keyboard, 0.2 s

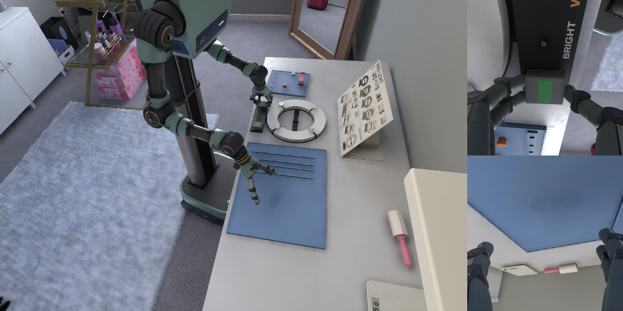R 44 984 646, 49 83 -26, 47 0 88, 126, tips 0 -75 146, 12 74 147, -12 74 147. L 70 1080 1258, 7 97 23, -97 1 23, 42, tips 0 30 145, 12 -30 146, -12 -30 146. Base. Camera 1121, -6 77 64, 100 8 0

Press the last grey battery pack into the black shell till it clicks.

L> k1 x15
